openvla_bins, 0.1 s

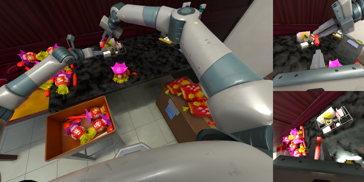R -229 -363 744, -54 17 82, 80 42 44, 20. L -245 -262 703, 38 -39 84, 90 -5 -43, 0. Camera 613, 0 -57 -82

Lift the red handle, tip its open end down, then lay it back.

128 127 125 138 130 127 28 128 128 128 128 128 128 0
